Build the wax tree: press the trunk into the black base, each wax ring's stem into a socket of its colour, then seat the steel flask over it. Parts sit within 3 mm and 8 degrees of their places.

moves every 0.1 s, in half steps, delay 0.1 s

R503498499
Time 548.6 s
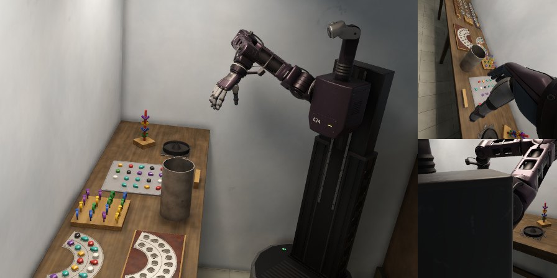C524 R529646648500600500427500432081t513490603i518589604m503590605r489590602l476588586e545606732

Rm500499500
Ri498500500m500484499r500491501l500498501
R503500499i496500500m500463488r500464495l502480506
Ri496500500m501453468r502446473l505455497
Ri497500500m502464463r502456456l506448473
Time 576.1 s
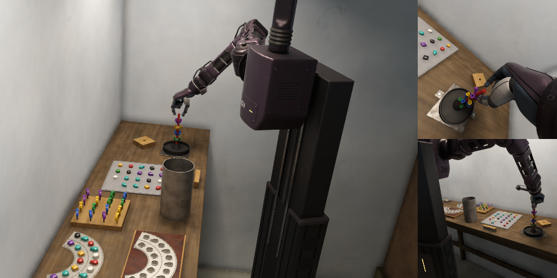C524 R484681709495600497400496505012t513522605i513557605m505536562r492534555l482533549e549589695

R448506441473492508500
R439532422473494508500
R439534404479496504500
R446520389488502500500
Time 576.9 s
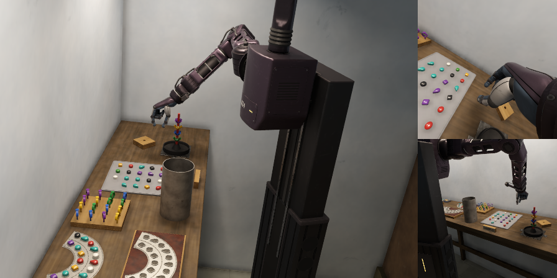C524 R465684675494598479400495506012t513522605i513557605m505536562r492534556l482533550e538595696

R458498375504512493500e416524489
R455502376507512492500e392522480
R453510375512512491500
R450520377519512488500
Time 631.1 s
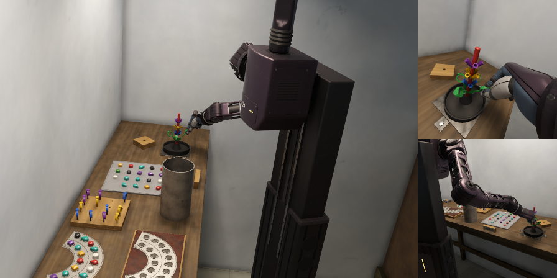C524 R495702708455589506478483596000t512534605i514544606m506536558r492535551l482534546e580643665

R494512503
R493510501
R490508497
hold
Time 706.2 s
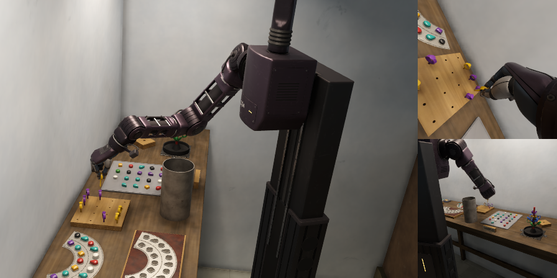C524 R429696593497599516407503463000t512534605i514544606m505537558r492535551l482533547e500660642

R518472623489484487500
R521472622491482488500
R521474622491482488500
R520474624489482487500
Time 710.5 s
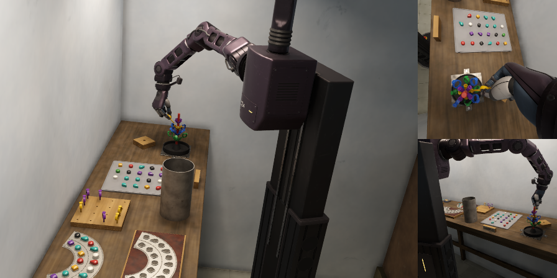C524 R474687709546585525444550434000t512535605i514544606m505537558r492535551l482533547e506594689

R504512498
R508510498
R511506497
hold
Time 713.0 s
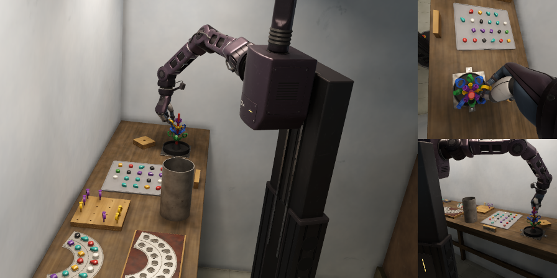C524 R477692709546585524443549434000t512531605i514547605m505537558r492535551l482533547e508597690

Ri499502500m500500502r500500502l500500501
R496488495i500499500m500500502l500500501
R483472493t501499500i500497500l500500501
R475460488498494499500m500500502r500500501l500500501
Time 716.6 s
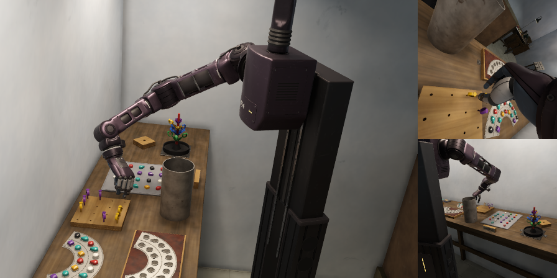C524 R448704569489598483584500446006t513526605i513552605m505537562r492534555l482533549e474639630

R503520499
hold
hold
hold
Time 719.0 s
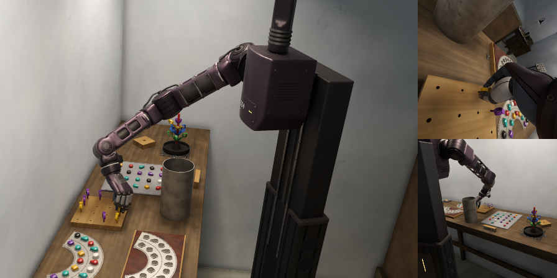C524 R447716570489598483584500446001t513530605i513551605m505537562r492534555l482533549e476643625

Rt500506500i501495500
Ri500495500
R503496499i500495500
R503486499t500506498i500494498m500500499
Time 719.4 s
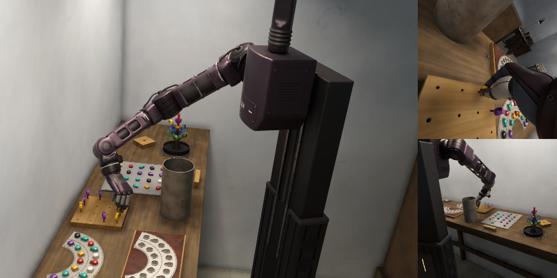C524 R447716570489598483584500446000t513535605i514546606m505537562r492534555l482533549e476643625

R503474499t500507498i501494498m500500497r500500498l501500499
R503460499t501508497i501496498l501500498
R503452499m500500497r500500497
R502454501i500498499m500500498l500500498
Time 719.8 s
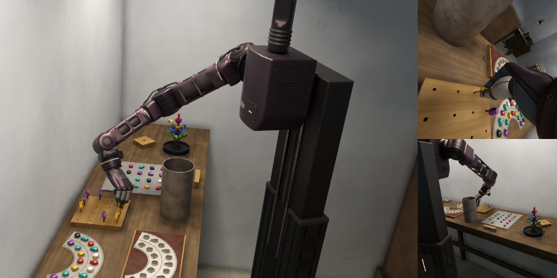C524 R448710570489598483584500446000t512534605i514544606m505537560r492534554l482533548e476642628

R503464499
R503478499
Rm500500499r500501499
hold
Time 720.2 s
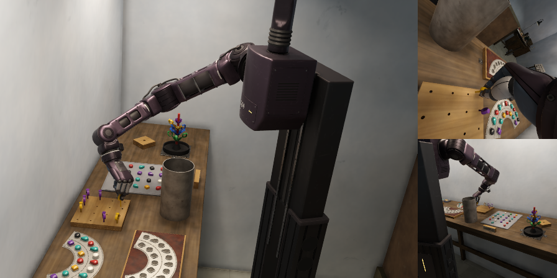C524 R448704570489598483584500446000t512534605i514544606m505537558r492534552l482533547e475639632

hold
R501480503500504500500
R499462511500508500500
R491452527501520498500e496474548
R490456542502530497500
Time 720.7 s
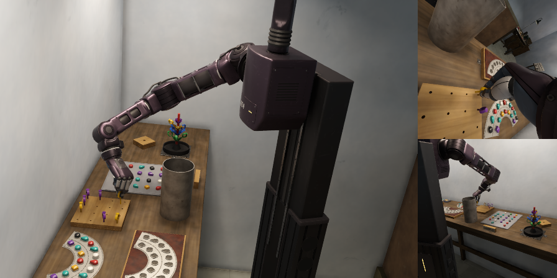C524 R447701571489598483583500444000t512534605i514544606m505537557r492534551l482533547e474638634

R486464554504538498500
R485468558504542498500
R485472558502542497500
R484472557502542497500
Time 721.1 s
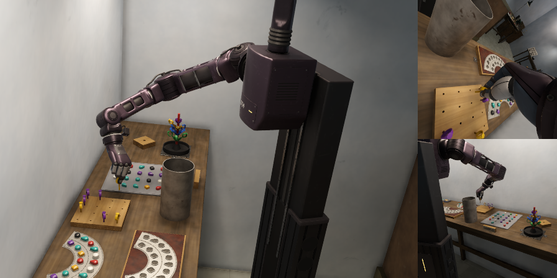C524 R444693582487598489565500424000t512534605i514544606m505537557r492534551l482533547e477632650

R484472557502542497500
R485474558505542496500
R486476561505542496500
R487480559506542494500
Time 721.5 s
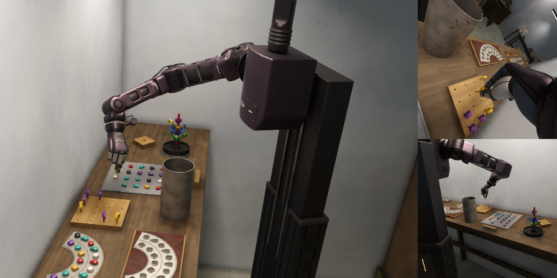C524 R441689592487599493545500411000t512534605i514544606m505537557r492534551l482533547e480629658

R487482559507542492500
R490484559508542491500
R492488560510540490500e520468539
R493490561511540488500
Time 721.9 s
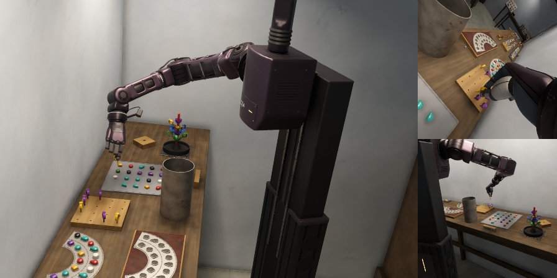C524 R438685605492600502515503401000t512534605i514544606m505537557r492534551l482533547e485623668

R492492560510540487500
R493494558511538485500
R494494559512538484500
R494494559513538485500
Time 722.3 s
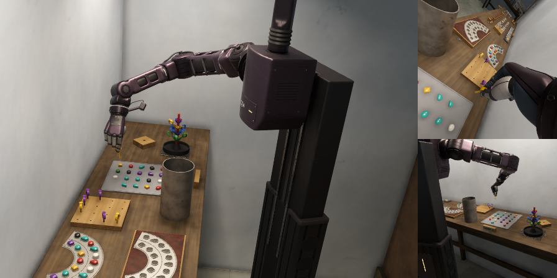C524 R437684617502600509490510401000t512534605i514544606m505537557r492534551l482533547e488619673

R494496559513538485500
R494496559513538485500
R493496561512538484500
R495496562512538484500
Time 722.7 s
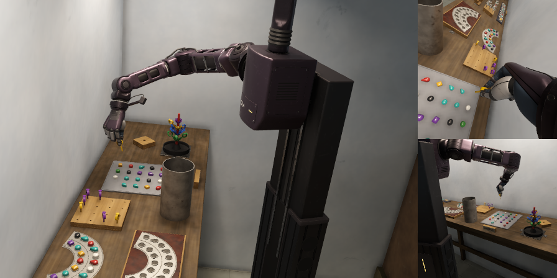C524 R436683628514598515470518406000t512534605i514544606m505537557r492534551l482533547e490617675

R493496561512538484500
R494496559513538485500
R494496559513538485500
R496496560511538485500
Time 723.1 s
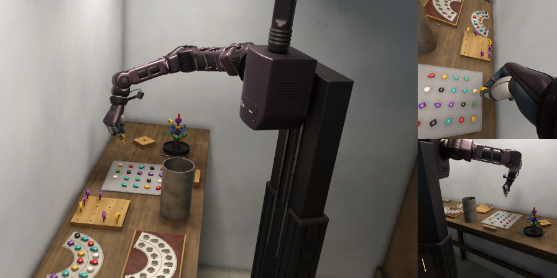C524 R436682640529594516450530418000t512534605i514544606m505537557r492534551l482533547e491615677

R498496561511540485500
R498494561511540485500
R500492562511540485500t502508498
R503492559508540486500
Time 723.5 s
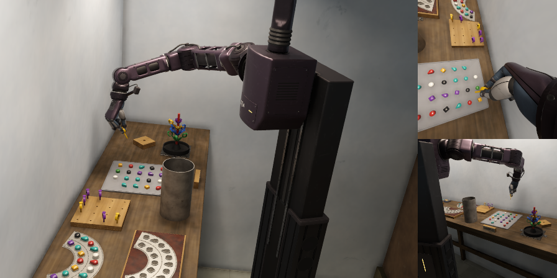C524 R435682653544589513433542439000t512534605i514544606m505537557r492534551l482533547e492613678

R506490559507540488500
R508490559509540489500
R509488560508540491500
R512486560506540490500
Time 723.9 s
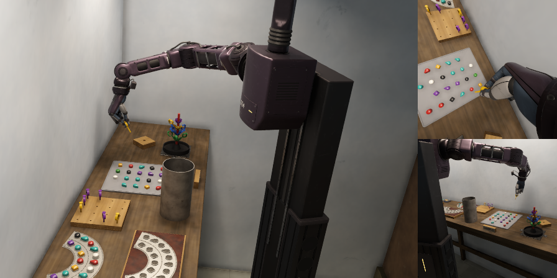C524 R436680664553584504423550460000t513534605i514544606m505537557r492534551l482533547e494611680

R515486559505542491500
R517486560505542491500
R518484558505542491500
R518484558505542491500
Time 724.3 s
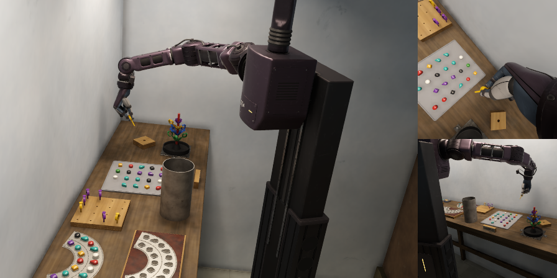C524 R439677676558581491419556484000t513534605i514544606m505537557r492534551l482533547e496609683

R518484558505542491500
R518484558504542493500
R519484556504542493500
R521486556505542491500
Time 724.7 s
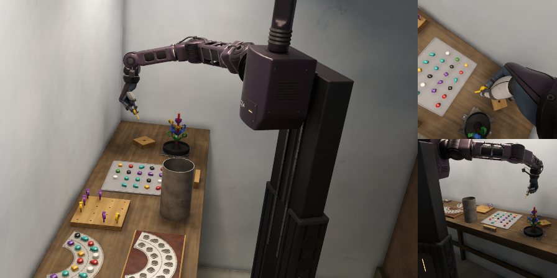C524 R442675685558579478420560505000t513534605i514545606m505537557r492534551l482533547e498607684

R524488555505542491500
R529492555505542491500
R532496553503540490500
R538498551503542490500
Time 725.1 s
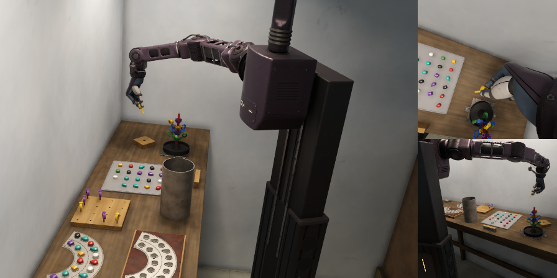C524 R447673697553576463430564531000t513534605i514545606m505537557r492534551l482533547e501606686

R542502547503542490500
R548506545504542489500
R553510544502542488500
R559512542502542488500
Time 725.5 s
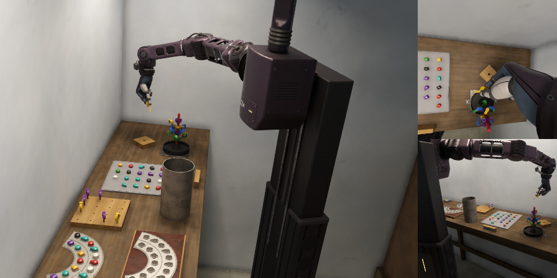C524 R454673706547573450446568549000t513534605i514545606m505537557r492534551l482533547e505604688

R562514540501540489500
R563518538502540488500
R564518536502540488500
R564518536502542488500
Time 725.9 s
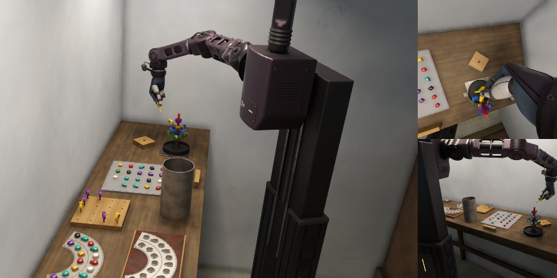C524 R464676713538570440464571560000t513534605i514545606m505537557r492534551l482533547e508602690

R566516537504542489500
R564520536504542489500
R565524532502540488500
R559528522501536489500
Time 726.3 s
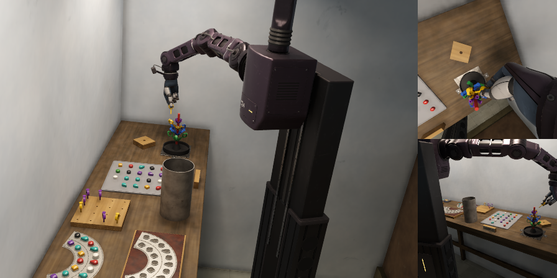C524 R478680721524569432490572569000t513534605i514545606m505537557r492534551l482533547e511602691

R542532503502526492500
R523530488502514497500
R509520484501506498500
hold
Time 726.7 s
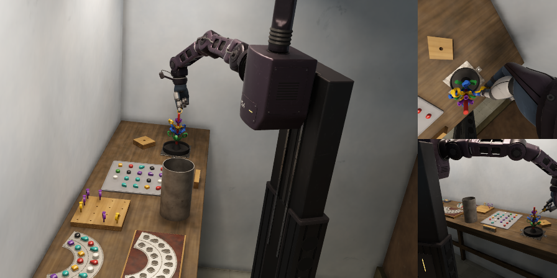C524 R484686722516568429504571570000t513534605i514545606m505537557r492534551l482533547e512602691

R501500494
hold
hold
hold
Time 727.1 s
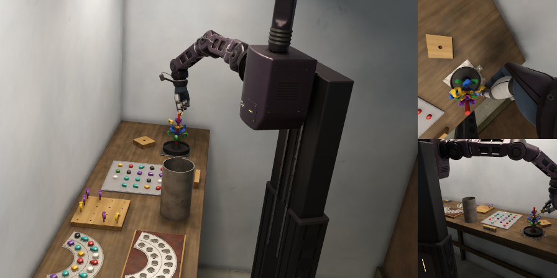C524 R485687722516568429505571570000t513534605i514545606m505537557r492534551l482533547e512602691

hold
hold
R498498495
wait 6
R497502489501498498500
R493508484
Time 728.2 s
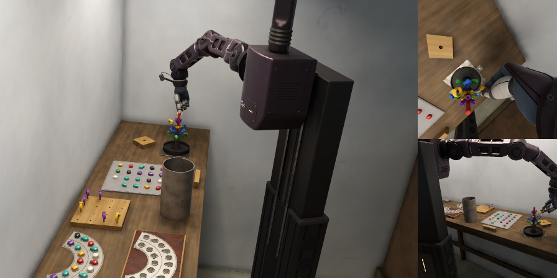C524 R484687721516568429505571570000t513534605i514545606m505537557r492534551l482533547e512602691

R495512484
R501512487
R506512490
R508512491
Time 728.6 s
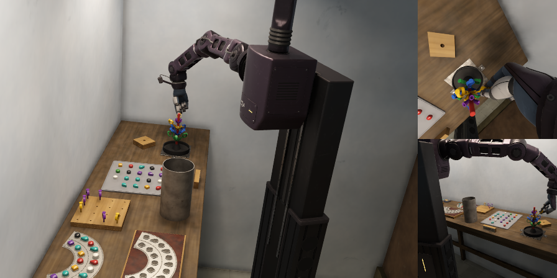C524 R484689719517569429505571570000t513534605i514545606m505537557r492534551l482533547e512603691

R505510491
R501506489
R499502490
hold
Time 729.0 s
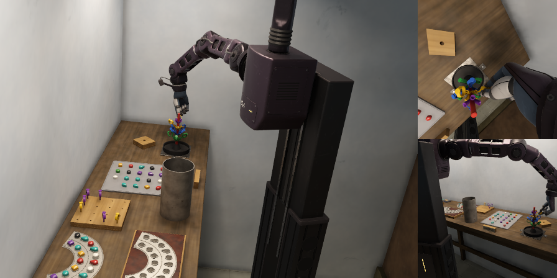C524 R484691718517569429505571570000t513534605i514545606m505537557r492534551l482533547e512603691

hold
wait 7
R500506491t500508497
R501512487
R501510487
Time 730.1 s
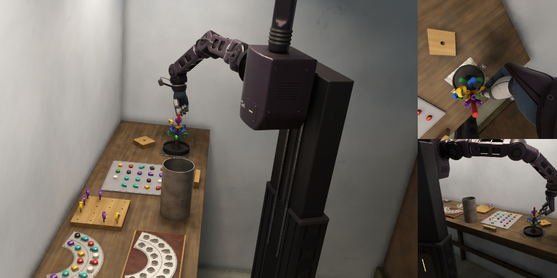C524 R484692717517569429505571570000t513535605i514545606m505537557r492534551l482533547e512603691

hold
hold
hold
hold
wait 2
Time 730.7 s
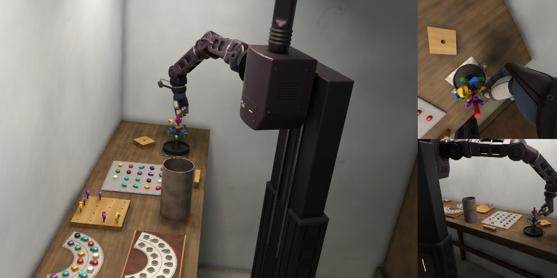C524 R484693717517569429505571570000t512535605i514545606m505537557r492534551l482533547e512603691

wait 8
Rt502507498i501496498
hold
hold
hold
hold
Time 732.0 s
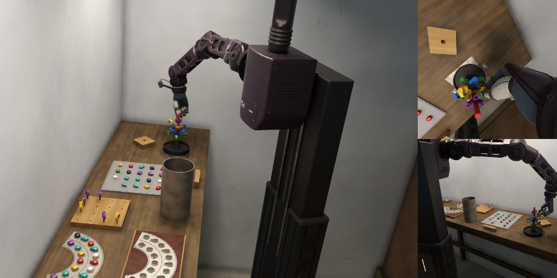C524 R484693717517569429505571570000t513534605i514544606m505537557r492534551l482533547e512603691

hold
Ri500498499
hold
hold
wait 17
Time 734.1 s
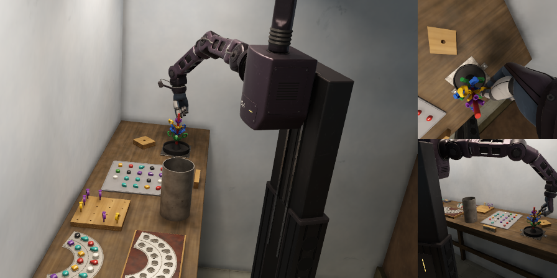C524 R484693717517569429505571570000t513534605i514544606m505537557r492534551l482533547e512603691

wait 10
Rt501505499i500499500
Rt500501500i500500501
Rt500498500i500502500
Rt500496499i499504500
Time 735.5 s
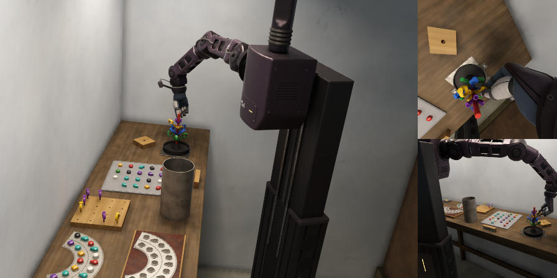C524 R484693717517569429505571570000t512534605i514545606m505537557r492534551l482533547e512603691

Rt500491499i498512501m500500501r500500501l500500501
Rt500491499i498515500m500500503r500500502
Rt500495500i498513498m500500504
Rt500499500i500503497r500500502l500500501
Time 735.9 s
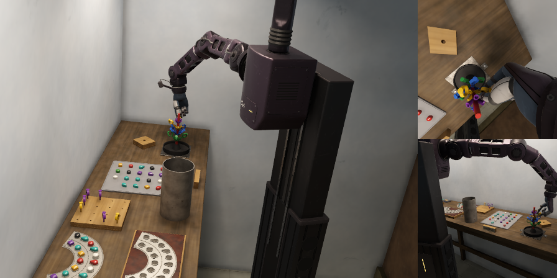C524 R484693716517568429505571570006t512526604i512554607m505537559r492534553l482533547e512603691

Ri500498499l500500501
Rm500500501r500500502l500500501
Ri500497501l500500501
Rl500500501
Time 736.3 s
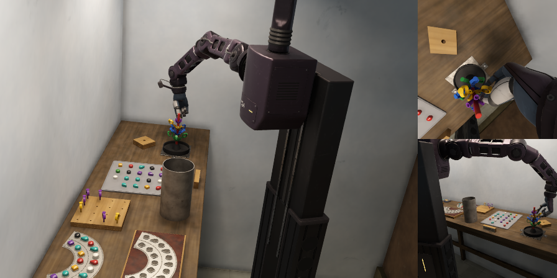C524 R484693716517569429505571570006t513526604i513554605m505537561r492534555l482533548e512603691

R498492503m500500501
R497478517l500500501
R491464525503496499500r500499500
R475452525506490497500
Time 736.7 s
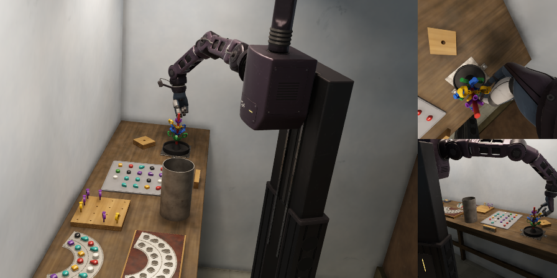C524 R484691718517569429505571570006t513526604i513552606m505537562r492534555l482533549e512603691

R457454503511482493500
R441470471517476491500
R431486438519468490500
R428494420520464493500
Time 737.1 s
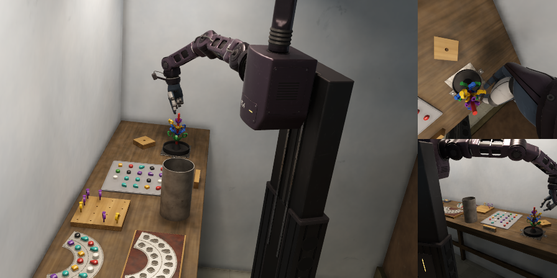C524 R476684718529573438499565576006t512526604i513552606m505537563r492533555l482533550e510602690

R432496409521462496500
R441498400518462501500
R455500389513460505500
R467504380508460509500
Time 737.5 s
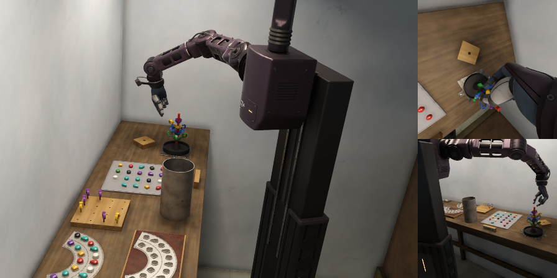C524 R464683702544579457481556581006t512526604i513552606m505537563r492533555l482533550e508602690

R479506375502460513500
R489506372497462517500
R498508370494462519500
R501510368493462521500
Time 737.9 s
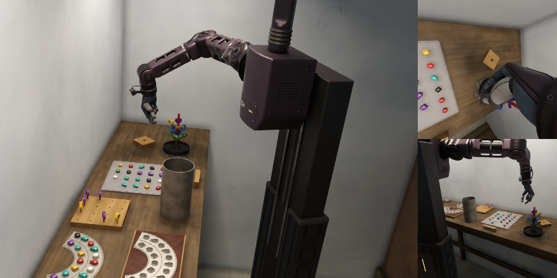C524 R460685682547583469459551575006t512526604i513552606m505537563r492533555l482533550e508602689

R501510368495462520500
R499510368495464520500
R498510370498466520500
R494512368499466518500
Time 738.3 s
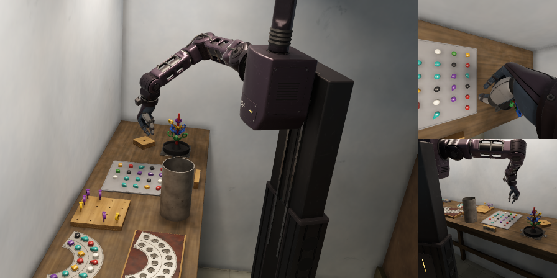C524 R459687655541589479432545558006t512526604i513552606m505537563r492533555l482533550e504607687

R494512368502466517500e453554462
R491512369504466518500e448562450
R489512370506466517500e442562440
R490516368509468517500e433554428
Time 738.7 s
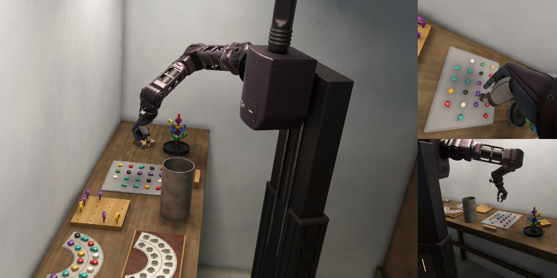C524 R457689630534593489416535542006t512526604i513552606m505537563r492533555l482533550e495619679

R488516367509468517500e415524411
R487514369511468518500e404496398
R485514372511468518500e403480383
R485514372512468519500e413480370
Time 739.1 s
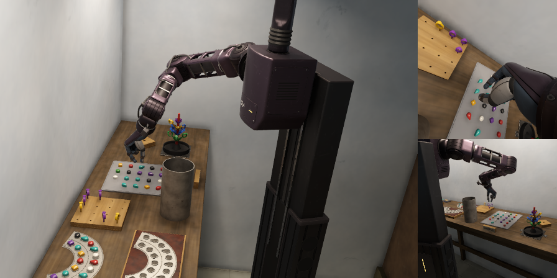C524 R454692609526597500407525527006t512526604i513552606m505537563r492533555l482533550e482622665

R487514373511468518500e430484364
R489514372511468518500e444484358
R489516372511470518500e457482352
R489516372511470518500e470476341
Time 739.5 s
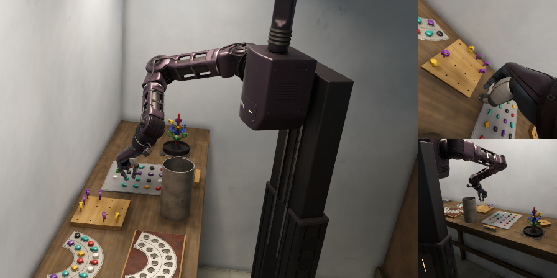C524 R450696582511599513401511505006t512526604i513552606m505537563r492533555l482533550e465618632

R491522382510472515500e488482355
R493538399508474514500e506510379
R496552429506482510500
R500554463
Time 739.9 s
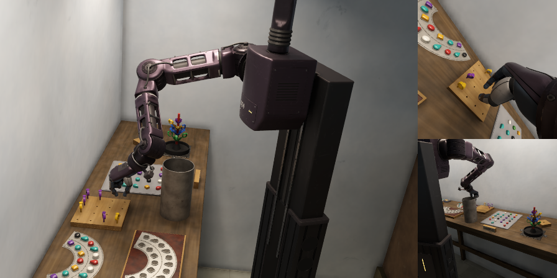C524 R447701562499598520401501488006t512526604i513552606m505537563r492533555l482533550e465618608

R501540489e515540490
R503520499500498500500
hold
R503500499
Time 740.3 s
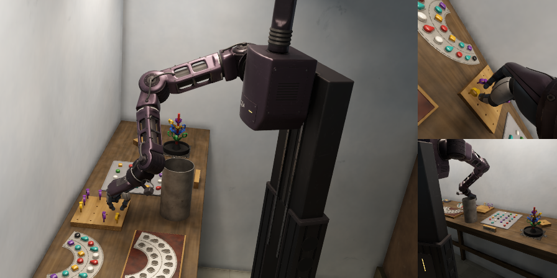C524 R447708559497598521401500486006t512526604i513552606m505537563r492533555l482533550e467623607

hold
hold
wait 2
R504500500
hold
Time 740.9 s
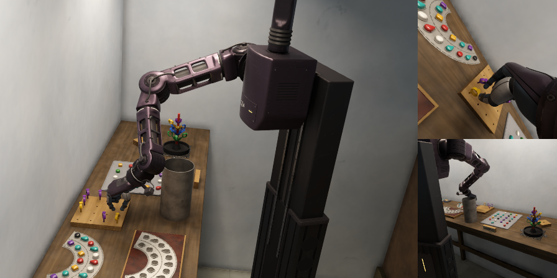C524 R447708559497598521401500485006t512526604i513552606m505537563r492533555l482533550e467623607

hold
hold
R503512495t500496500i500504500
R505528491
R505538491
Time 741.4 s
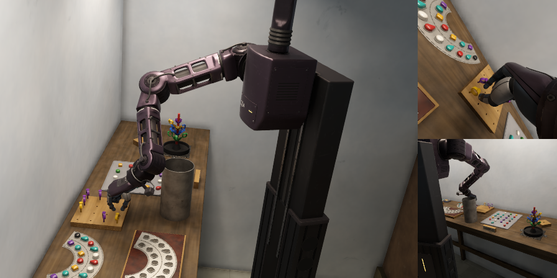C524 R447710559497598521401500485009t512524604i513554606m505537563r492533555l482533550e468625606

R503536495
R503524499
R503510499
hold
